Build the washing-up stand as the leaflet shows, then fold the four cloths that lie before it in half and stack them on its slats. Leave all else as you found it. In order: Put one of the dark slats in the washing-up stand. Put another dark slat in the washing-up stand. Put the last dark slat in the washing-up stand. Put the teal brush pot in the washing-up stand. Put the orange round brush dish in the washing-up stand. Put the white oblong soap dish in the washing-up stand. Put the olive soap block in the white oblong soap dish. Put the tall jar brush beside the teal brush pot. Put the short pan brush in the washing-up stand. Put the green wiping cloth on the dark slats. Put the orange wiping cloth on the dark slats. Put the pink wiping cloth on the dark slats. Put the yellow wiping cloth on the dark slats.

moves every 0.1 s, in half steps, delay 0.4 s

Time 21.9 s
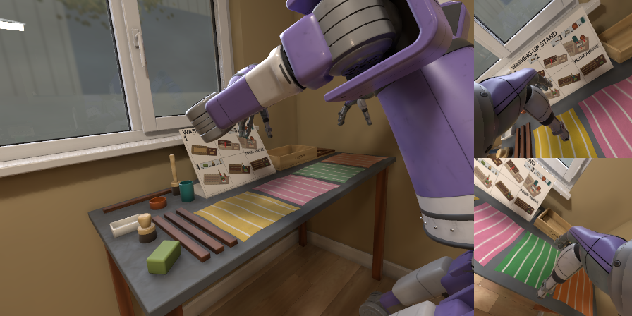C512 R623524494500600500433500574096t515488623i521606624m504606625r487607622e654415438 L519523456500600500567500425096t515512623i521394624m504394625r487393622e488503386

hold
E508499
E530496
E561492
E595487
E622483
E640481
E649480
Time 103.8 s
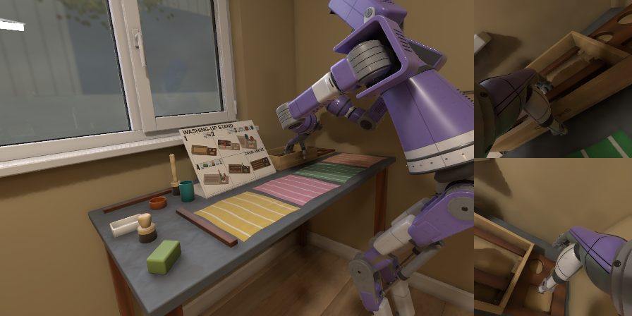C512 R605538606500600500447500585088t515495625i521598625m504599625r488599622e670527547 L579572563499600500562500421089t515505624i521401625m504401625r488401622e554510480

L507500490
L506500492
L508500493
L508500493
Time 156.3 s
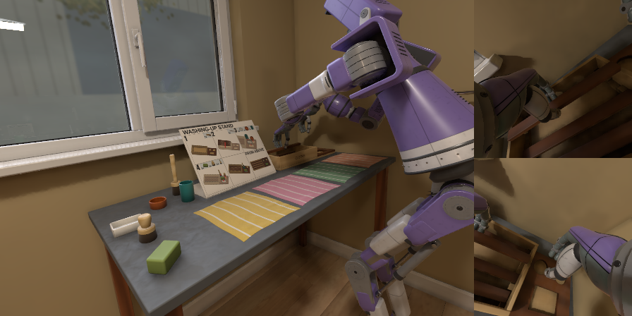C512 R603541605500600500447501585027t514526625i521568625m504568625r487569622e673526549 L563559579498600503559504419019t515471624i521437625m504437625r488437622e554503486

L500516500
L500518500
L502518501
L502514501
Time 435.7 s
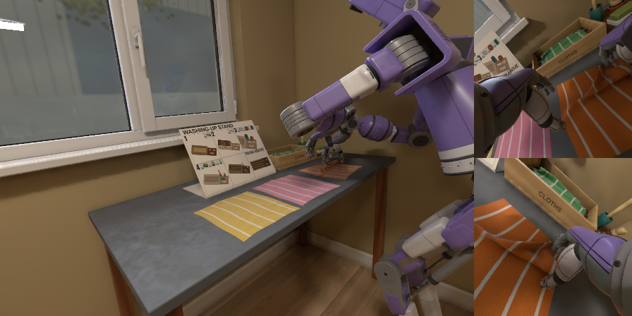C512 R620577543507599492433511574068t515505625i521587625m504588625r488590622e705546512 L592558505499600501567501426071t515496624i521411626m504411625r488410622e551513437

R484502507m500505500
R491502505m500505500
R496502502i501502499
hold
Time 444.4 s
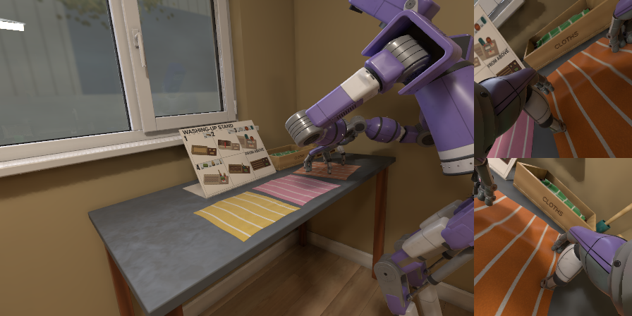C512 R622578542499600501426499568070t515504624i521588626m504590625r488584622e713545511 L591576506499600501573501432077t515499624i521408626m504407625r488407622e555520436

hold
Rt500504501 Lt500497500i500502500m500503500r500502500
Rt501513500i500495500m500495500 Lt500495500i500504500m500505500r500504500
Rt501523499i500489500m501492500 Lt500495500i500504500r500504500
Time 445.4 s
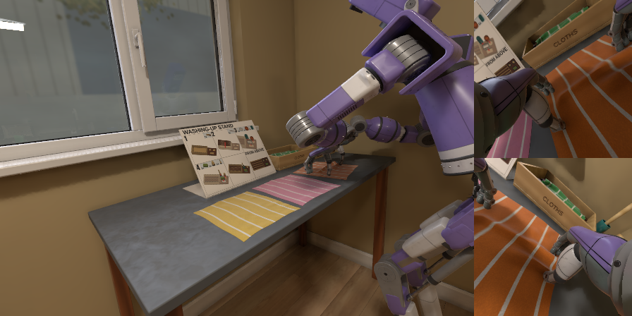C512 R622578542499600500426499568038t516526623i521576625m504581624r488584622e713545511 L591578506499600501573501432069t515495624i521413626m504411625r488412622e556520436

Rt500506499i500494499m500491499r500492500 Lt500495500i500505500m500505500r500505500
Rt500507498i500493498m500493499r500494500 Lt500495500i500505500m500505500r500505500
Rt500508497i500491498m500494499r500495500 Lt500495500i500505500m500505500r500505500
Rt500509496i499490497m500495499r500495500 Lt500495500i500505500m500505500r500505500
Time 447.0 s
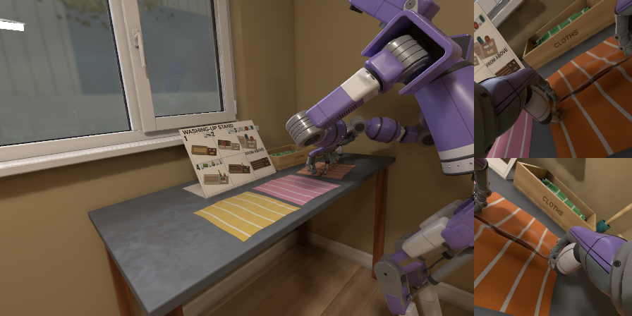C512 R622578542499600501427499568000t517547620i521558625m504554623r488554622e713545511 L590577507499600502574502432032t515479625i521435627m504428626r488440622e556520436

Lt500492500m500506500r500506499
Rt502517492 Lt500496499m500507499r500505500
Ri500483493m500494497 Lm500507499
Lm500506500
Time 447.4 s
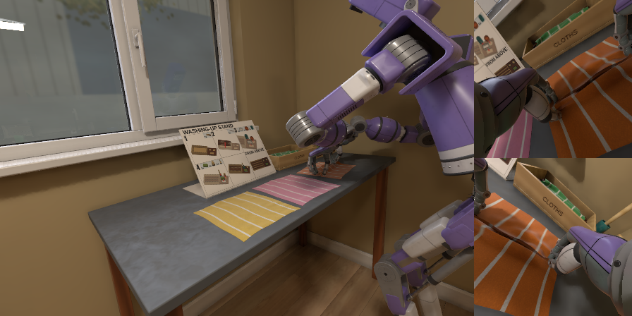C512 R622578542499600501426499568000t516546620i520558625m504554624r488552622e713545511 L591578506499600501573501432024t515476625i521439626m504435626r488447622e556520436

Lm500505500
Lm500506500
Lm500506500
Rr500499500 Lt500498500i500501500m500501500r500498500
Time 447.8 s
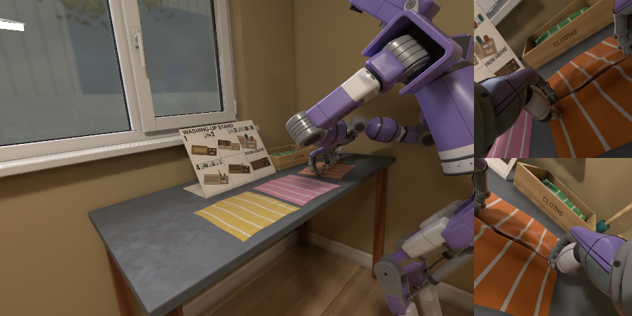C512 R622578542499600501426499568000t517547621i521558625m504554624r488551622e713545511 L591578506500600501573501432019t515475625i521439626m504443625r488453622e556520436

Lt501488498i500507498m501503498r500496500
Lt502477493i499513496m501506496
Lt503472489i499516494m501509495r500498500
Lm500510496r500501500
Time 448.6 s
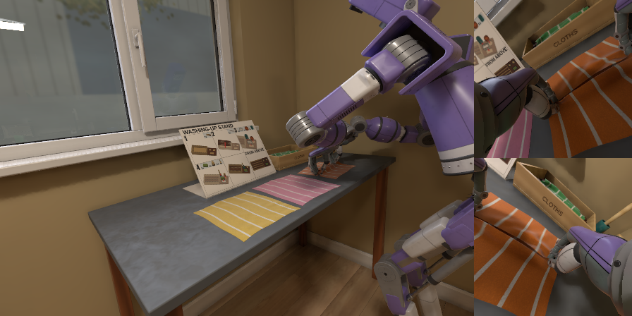C512 R622578542499600501427499568000t517547621i521558625m504553624r488550622e713545511 L591578506499600501573501432000t517461622i520446624m505448625r488450622e556520436

Li499514495m502509496r500502500
R500502500 L500500500m502509496
R500498500 L500496500t501477490i500515494
R500490500 L500488500m501510496
R500480500 L500480500t501476489m501510495
R500472500 L500472500i497515494
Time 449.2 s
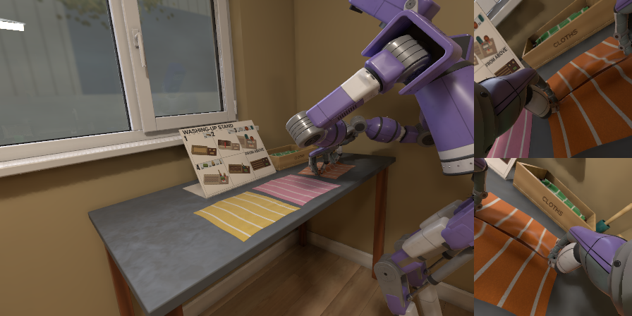C512 R622578542499600501427499568000t517547621i521558625m504553624r488550622e713545511 L591578507499600501573501432000t517460623i520446624m503450625r488452622e556520436

R500468500 L500468500
R500464500 L500466500e491484508
R500466500 L500466500i500516493
R500472500 L500472500
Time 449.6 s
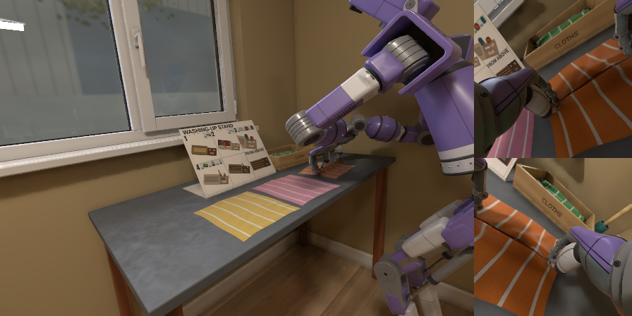C512 R622576542499600501427499568000t517547621i521558625m504553624r488550622e713545511 L591575506499600501573501432000t519461623i523446625m506450626r488453622e555520436

R500478500 L500476500m499510495
R500484500 L500484500
R499490502 L499490502
hold
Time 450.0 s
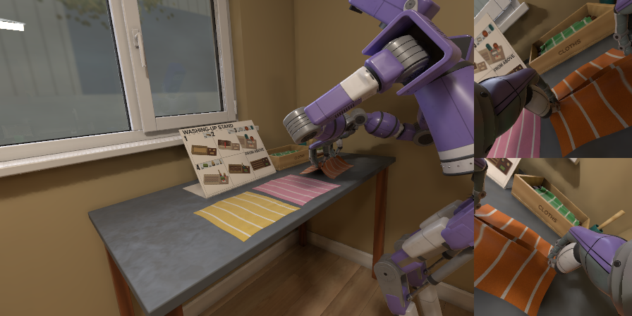C512 R623568542499600501427499568000t517547621i521558625m504553624r488550622e712544514 L591568506499600501573501432000t519461623i518446625m506451625r488453622e554517437

R500500500 L500500500
hold
hold
R500496500 L500496500
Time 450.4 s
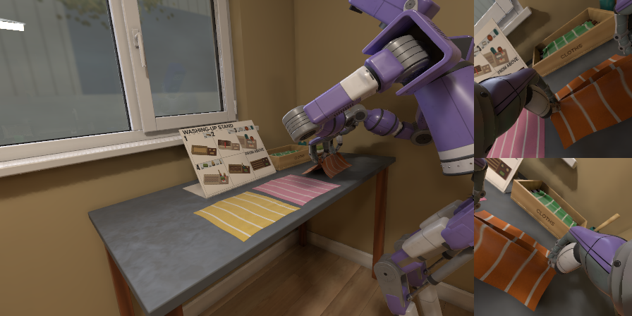C512 R622565542499600500427499568000t517547621i521558625m504553624r488550622e710544515 L591564506499600501573501432000t519461623i518447625m507451626r488453622e553516438

R500492500 L500490500
R500484500 L499482502
R499474502 L497474503
R499464502502498501500 L495462503
R497460503 L495456506e493478512
R495458506 L491456511499500502500e490474515
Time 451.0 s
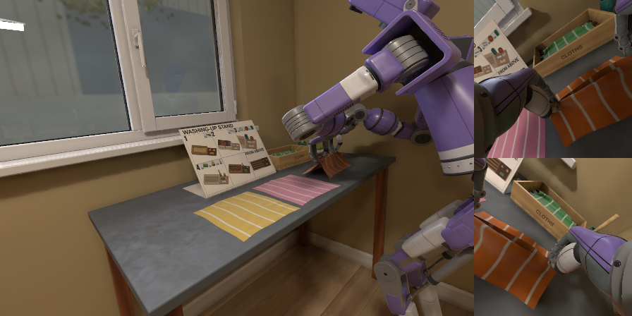C512 R622564542499600500427499568000t517547621i521558625m504553624r488550622e710544515 L591563507499600501573501432000t519461623i518447625m507451626r488453622e553515438

R491460511500502500500 L487460516500502503500
R487460516502504501500 L482464522
R484464520502504501500 L477468525502504501500
R480470525502506501500 L473472530502506501500
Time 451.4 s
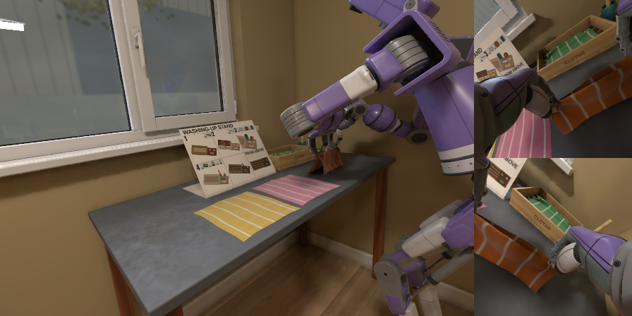C512 R622557543499600501426498567000t517547621i521558625m504553624r488550622e708543518 L590556507499600501573501432000t519461623i518447625m507451626r488453622e552512440

R479476526502506501500 L472478531502506501500
R475484528502506501500 L471484533502506501500
R473490530502508501500 L470492535502506501500
R471496533503508503500 L468498536502506501500e494484501
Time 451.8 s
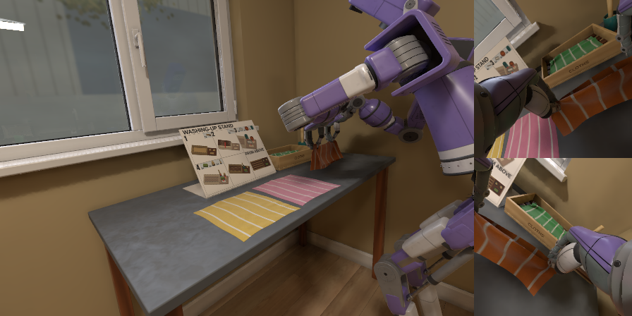C512 R620548546498600502427497569000t517547621i521558625m504553624r488550622e701541522 L586548512498600502572503431000t519461623i518447625m507451626r488453622e550508442

R471500533503508503500 L468500536502508501500
R470502535503510503500 L467500535502508501500
R470502535502510501500 L467502535503506503500
R471504533503508503500 L467502538504506501500
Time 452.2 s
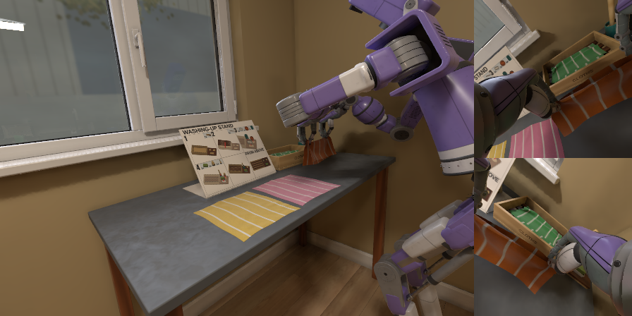C512 R615545551497600503431496572000t517547621i521558625m504553624r488550622e694539526 L581544518497600503569504428000t519461623i518447625m507451626r488453622e549504442

R471506533 L467502538503506500500
R472508534503504503500 L467502538503506503500
R472508534503504503500 L470506535503504503500
R474510533505502504500 L471510536503502503500e503496513
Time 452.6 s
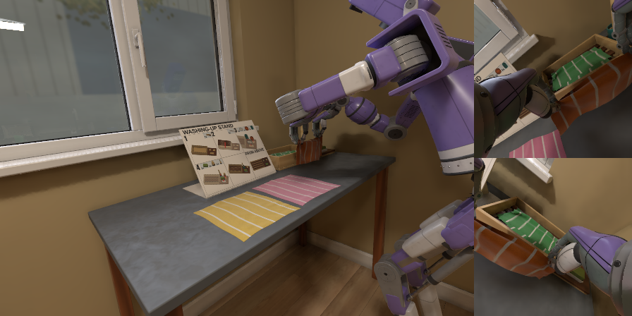C512 R608545560496600504436494577000t517547621i521558625m504553624r488550622e688537527 L573544527496600504565505424000t519461623i518447625m507451626r488453622e548502443

R474510533505500504500 L471512536505502504500e503496515
R475514534505500504500e490492510 L471512536
R472514534505500504500 L471514536505500504500
R475514534505500504500 L473514537506500502500
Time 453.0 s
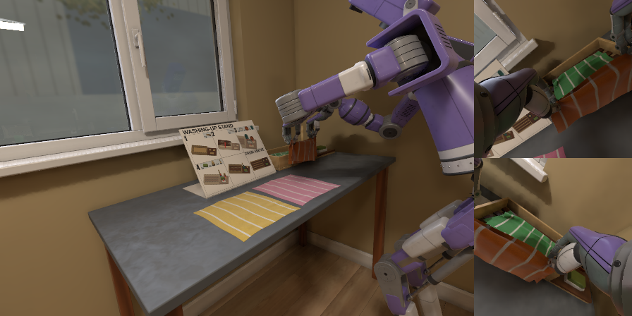C512 R602546567495600506439492579000t517547621i521558625m504553624r488550622e683536528 L566545535495600505562507422000t519461623i518447625m507451626r488453622e549502445

R474516533505500504500 L471516536506500502500
R474516533505500504500 L471516536505500504500
R475518531505500504500 L472518534505500504500
R476520532505500504500 L474520536505500504500
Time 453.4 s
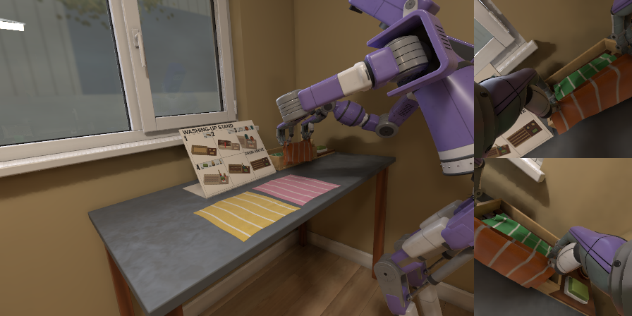C512 R596549575493599509439488579000t517547621i521558625m504553624r488550622e680534530 L560548543493599508561510421000t519461623i518447625m507451626r488453622e550502449

R476520530505500504500 L474522533505500504500
R476522530505500504500 L474524533505500504500
R476524530505500504500 L475526531506500505500e515504523
R477528528505500504500 L475528531506500505500
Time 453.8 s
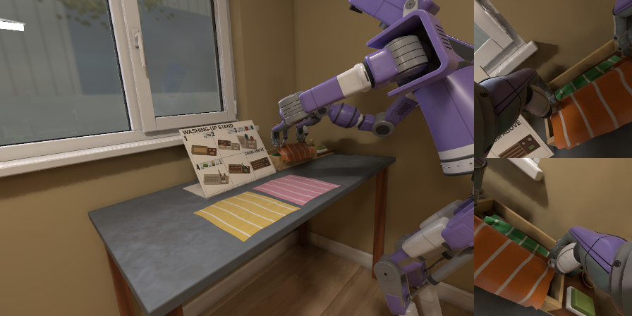C512 R590553582491599512439485578000t517547621i521558625m504553624r488550622e676532531 L553552551491599511561514422000t519461623i518447625m507451626r488453622e553503453

R479528526505500504500 L476528530506500505500
R479526529506500505500 L476530530506500505500
R477524528506500505500 L476526530506500505500
R481522523505500504500 L479522526505500504500
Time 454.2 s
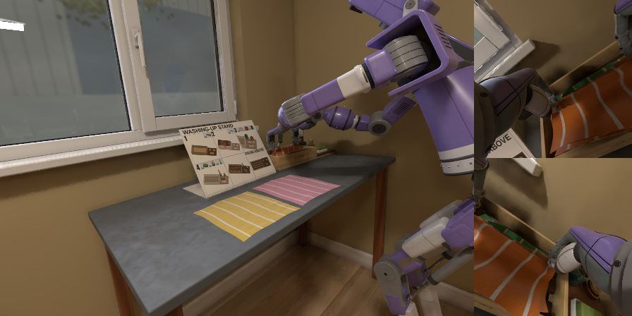C512 R585557589489598515440481578000t517547621i521558625m504553624r488550622e672531531 L548557558489598514560518422000t519461623i518447625m507451626r488453622e556505458

R487514520503500503500 L484516520504500501500
R490510512503500503500 L489510514503500503500
R494506508 L494508508
L497504503
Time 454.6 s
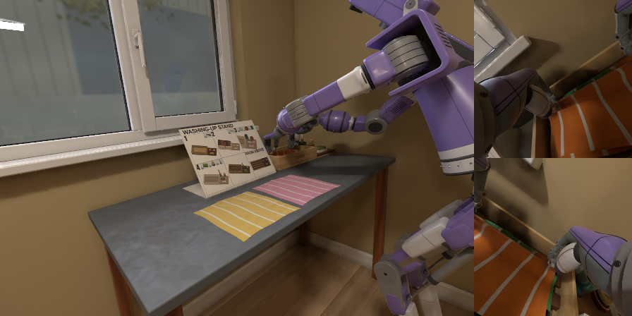C512 R580563595486597519440477577000t517547621i521558625m504553624r488550622e667529531 L542563565485597518559523423000t519461623i518447625m507451626r488453622e561507463

R499500502
hold
hold
R501498498 L500500500
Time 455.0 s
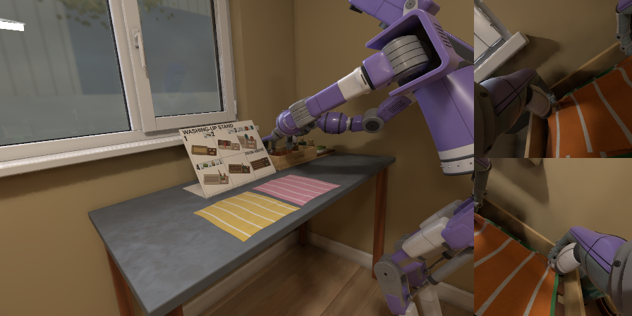C512 R578566598484597520441474576000t517547621i521558625m504553624r488550622e664527531 L540566569484597520559525423000t519461623i518447625m507451626r488453622e565508467

R503498497t500509496i499489496m500499499r500504500 L501498498t498484493i502510495m497504496r499495500
Rt499494501i499499499m500507501r499511500 Lt497499499i502497499m498494499r499486502
Rt498483503i500506500m500512501r500509499 L501500498t496510501i501488501m498487500r500484500
Rt498481504i500508500m500512502r500511500 Lt496513502i501489501m499484501r501490499
Rm500507501 Lt497512501i501491500m499487500r501493499
Rt500495501i500503500m500502500 Lt499504501i501497500m500495500
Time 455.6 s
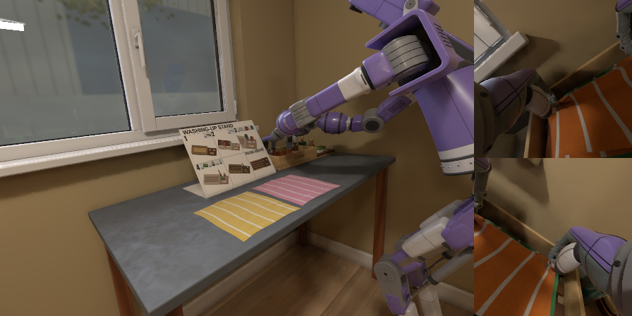C512 R578565598484597521441474576000t517547621i521558625m504553624r488551622e664527531 L540565569484597520559526423000t519461623i519446625m506451626r487452622e565508467

Li500500499
Lt500499500i500501500m500501500
hold
hold
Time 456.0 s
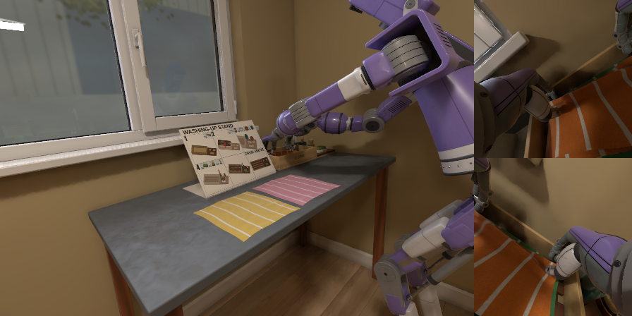C512 R578565598484597521441474576021t515529625i521565625m504565625r488564622e664527531 L540565568484597520559526423022t515472624i521435626m504435625r488437622e564508466

hold
R500496500 L502496501
R500492500 L502492501
R500486500 L500486500501500498500
R501480498498500499500 L500480497500498497500
R506474492495500496500 L505474494497498497500
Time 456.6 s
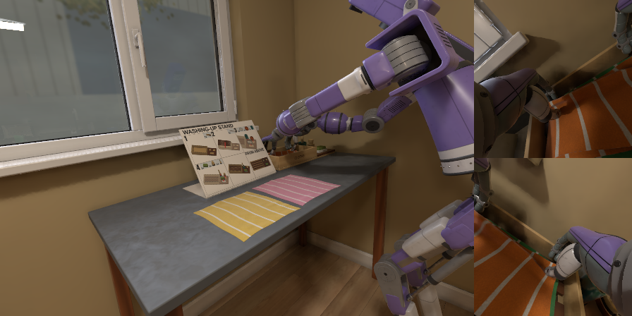C512 R578565598484597521441474576022t515528625i521565625m504565625r488566622e664527531 L540565568484597520559526423023t515472624i521435625m504434625r488434622e564508466

R512472489494500495500 L510472488494500495500
R513472484492500494500 L513472484492500494500
R512472482491500495500 L513472484492500494500e482478491
R514472483491500495500 L514474483492500494500
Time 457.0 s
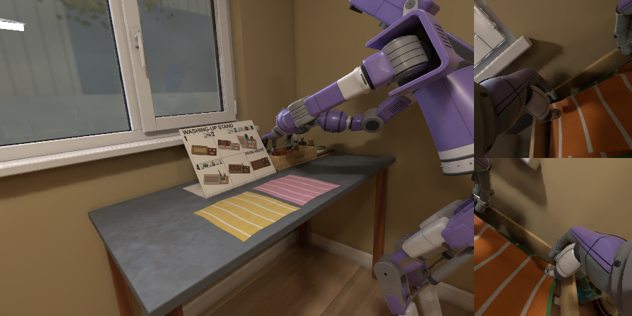C512 R578562598485597520440475576022t515528625i521565625m504565625r488566622e665527531 L540562568485597520560525424023t515472624i521435625m504434625r488434622e563507466

R518474481492500494500 L516474480492500494500
R516474480492500494500 L518474478491500492500
R516476477491500492500 L515474478491500492500
R512478482492500494500 L514478483492500494500
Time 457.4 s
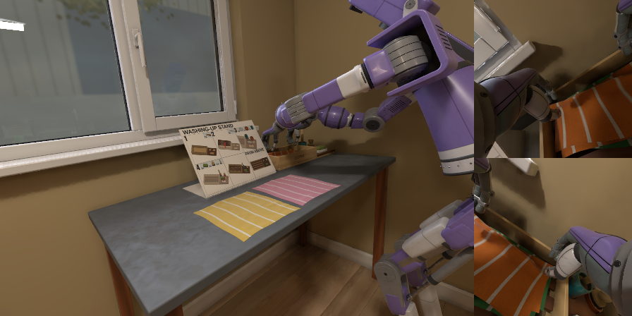C512 R581556594488598514440482578022t515528625i521566625m504565625r488566622e666526533 L543556565489598515561518423023t515472624i521435625m504434625r488434622e560504464

R511484486494500495500 L511484486494500495500
R508490491495500496500 L508490491
R504494495497500497500e504492508 L504494495497500497500
R501498498e503494505 L503498497
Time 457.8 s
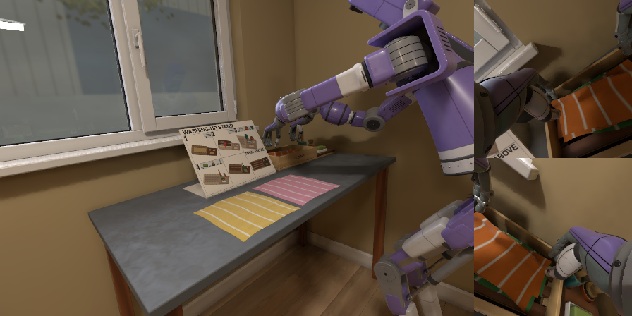C512 R585550589493599508439489579022t515528625i521566625m504565625r488566622e667526534 L547550560494599509562511422023t515472624i521435625m504434625r488434622e557500461

hold
hold
hold
R502500494t500495500i500505500m500505500r500505500 L502500494t500506500i500494500m500494500r500494500
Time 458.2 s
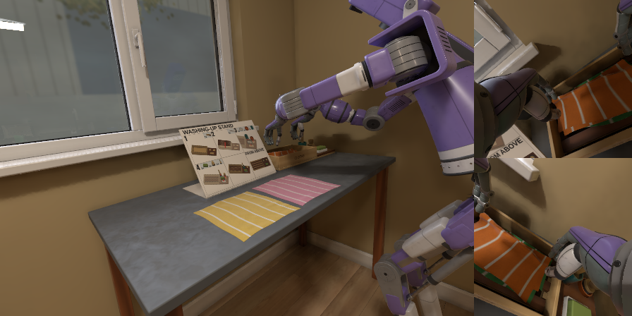C512 R586548587495600506439492579022t515528625i521566625m504565625r488566622e668525535 L548548558496600506562507422023t515472624i521435625m504434625r488434622e556499460

R506500487t500489500i500511500m500511500r500511500 L506500487t500512500i500488500m500489500r500489500
R513500474t500485500i500515500m500515500r500511500 L512500476t500516500i500484500m500484500r500489500
R516502461498500499500t500483500i500517500m500517500r500513500 L517502463t500517500i500483500m500483500r500487500
R523502446t500483500i500516500m500517500r500515500 L524504448498500499500t500516500i500484500m500484500r500485500
R526502436497498497500i500511500r500514500 L529502439i500490500r500486500e476500453
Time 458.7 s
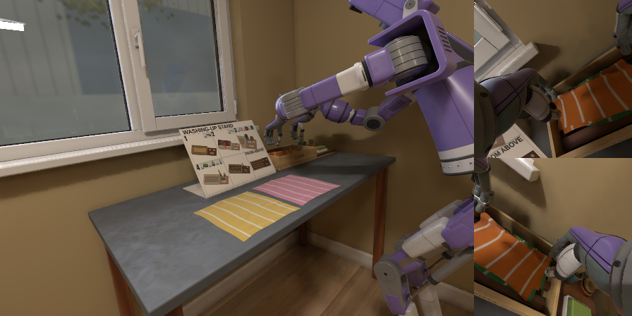C512 R586548587495600505439493579024t515527625i521567625m504567625r488567622e668525535 L549548558496600506562507422025t515473624i521433625m504433625r488433622e555499460

R528504430 L531502433497500497500
R528504430 L531502433
R530504431498500496500 L531504433
R528504430 L530504431496500499500
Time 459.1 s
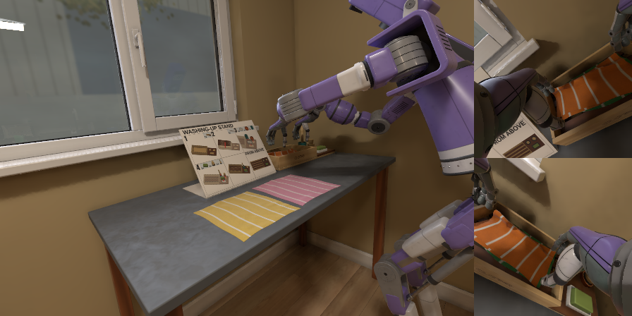C512 R590549577495600505439493579069t515505625i521589625m504589625r487587622e672529532 L553549548496600506562507422070t515495625i521410626m504410625r488413622e552501453

R517506431497500497500 L523506434
R505508433 L511508435e486496447
R491510431 L494512434497500497500e485492439
R480514430 L481514431e487492433
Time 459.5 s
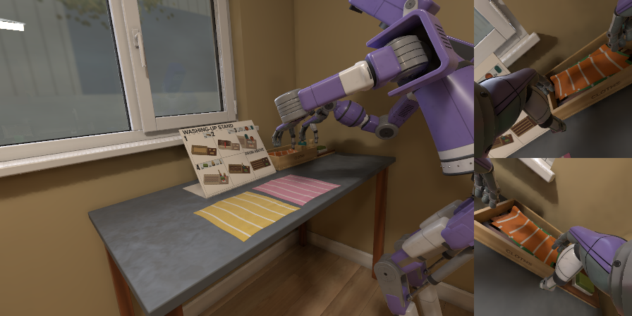C512 R597549562497600504438495579076t515501625i521592625m504593625r487592622e678536527 L560549533497600505562506422076t515499624i521408625m504408625r488407622e548501442

R474516430e480506484 L476514432e491490428
R473514432498500499500e482494501 L474516433
R473512435e480488509 L476516434
R473516432e476494498 L473516432
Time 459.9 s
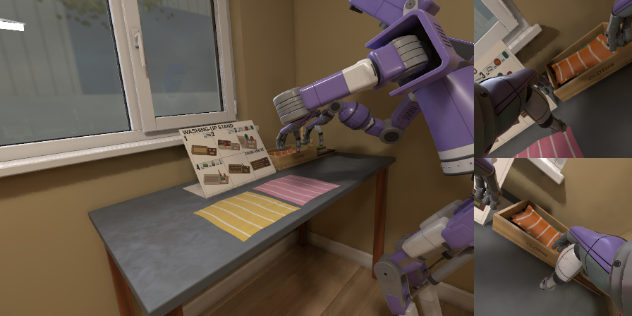C512 R597551547497600503438496579076t515501625i521592625m504593625r487592622e679540522 L561551519497600503562504422076t515499624i521408625m504408625r488407622e545501431

R472516429498498499500e471502482 L471516431498500499500
R472516429 L473516432
R471514433 L474516433
R473514435 L474514433
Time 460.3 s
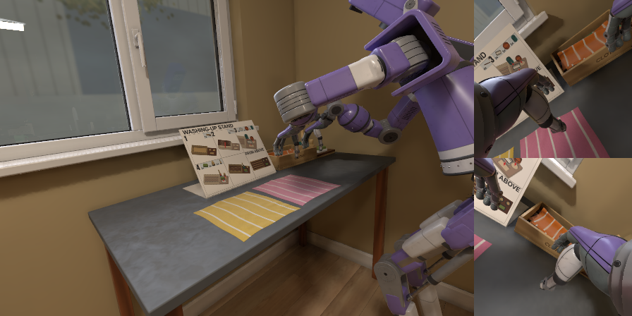C512 R591554532498600503438497579076t515501625i521592625m504593625r487592622e675540520 L555555504498600503562503422076t515499624i521408625m504408625r488407622e543499415

R474516433498500499500 L474514433
R474516430 L476516432498500499500
R473514432e467498471 L474516433
R473514432e465488490 L474516433
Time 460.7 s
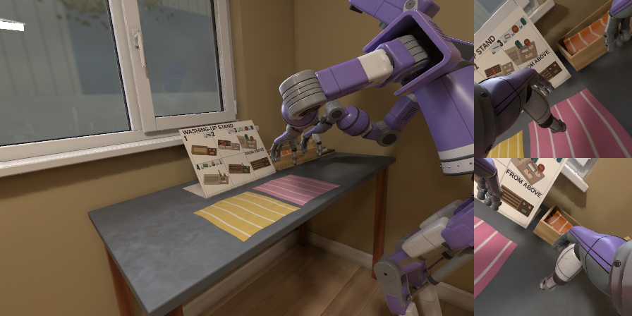C512 R585558517499600502438498578076t515501625i521592625m504593625r487592622e668541515 L549558489498600502562503421076t515499624i521408625m504408625r488407622e545494399

R473516435e463480498 L474518433
R476522437e463478498 L476520437
R480532442e467480499 L480534442
R483542448e473484499 L482544449
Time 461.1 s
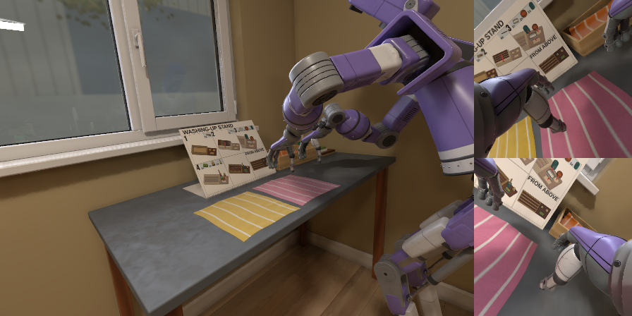C512 R579561502499600501438498578076t515501625i521592625m504593625r487592622e661542507 L543561474499600502562502421076t515499624i521408625m504408625r488407622e548488385

R488542464e480486502 L488542464
R493538479e488488506 L493536477498500499500
R498528490e494492508 L498528490
R500520497e497494507 L500520497
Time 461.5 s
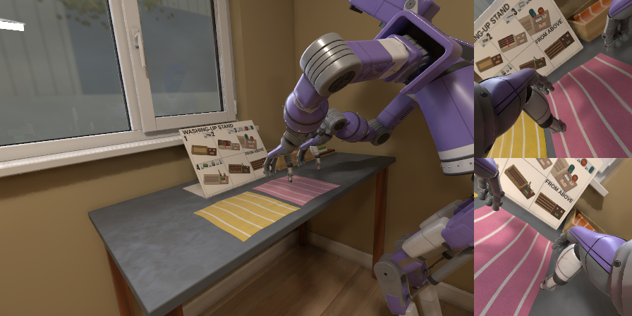C512 R574567489499600502438498578076t515501625i521592625m504593625r487592622e654538506 L538567461499600501562502421076t515499624i521408625m504408625r488407622e553482376

R500514500e497494510 L500516500
R500514500e497494510 L500514500
R500512500e497494507 L500512500
R502508501e497492507 L500508500
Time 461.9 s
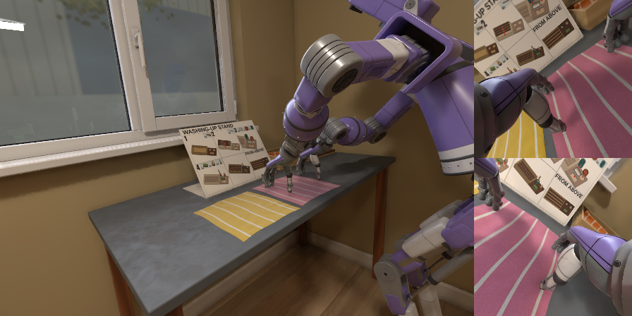C512 R572574484499600501438498578076t515501625i521592625m504593625r487592622e650535507 L537574457499600501562501421076t515499624i521408625m504408625r488407622e553482376

R500506503e495490509 L502506501
R500506500e494492508 L502506501
Re496494505
R500502500
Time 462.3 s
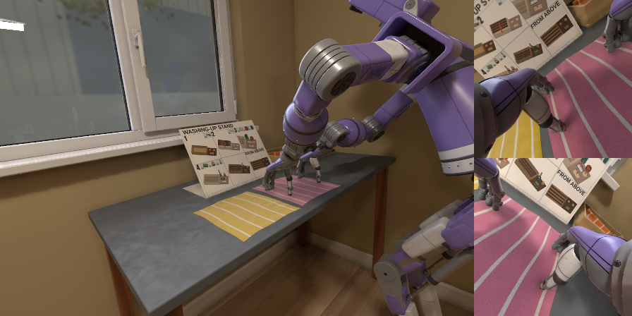C512 R572577484499600501438498578076t515501625i521592625m504593625r487592622e650534509 L537577457499600501562501421076t515499624i521408625m504408625r488407622e553484377

Rt500499500
hold
Rt500501500i500497500m500497500r500498500 Lt500497500i500502500m500503500r500502500
Rt500503500i500495500m500495500r500496500 Lt500495500i500505500m500505500r500504500
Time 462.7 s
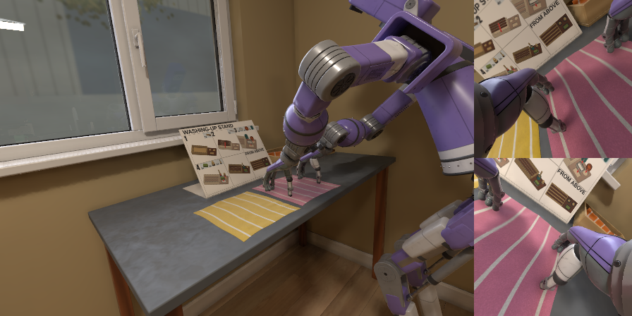C512 R572578485499600501438499578075t515502625i521592625m504593625r487592622e649532510 L537578457499600501562501421076t515499624i521408625m504408625r488407622e552484377

Ri500495500m500495500
Rt500504500i500495500m500495500r500496500 Lt500494500i500505500m500505500r500504500
Ri500495500m500495500r500496500 Li500505500m500505500r500504500
Rt500504500i500495500m500495500r500495500 Lt500494500i500505500m500505500r500504500
Rt500505500i500495500m500495500r500495500 Lt500494500i500505500m500505500r500504500
Ri500495500m500495500r500495500 Li500505500m500505500r500505500
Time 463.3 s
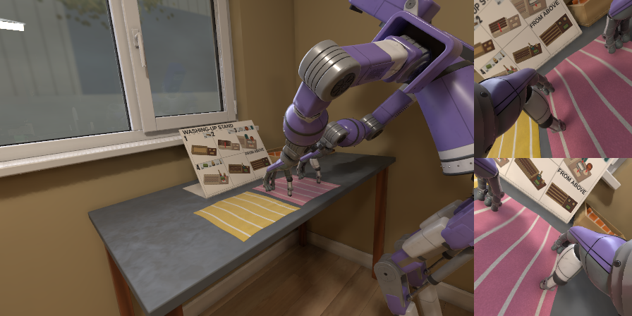C512 R572578485499600501438499578071t515502625i521588625m504588625r487589622e649532511 L537578457499600501562501421071t515497624i521412625m504410625r488411622e552484377

Rt500505500i500495500m500495500r500495500 Lt501494500i500505500m500505500r500505500
Rt500505500i500495500m500495500r500495500 Lt501494500i500505500m500505500r500505500
Rt500506500i500495500m500495500r500495500 Lt501494500i500505500m500505500r500505500
Ri500495500m500495500r500495500 Lt500494500i500505500m500505500r500505500
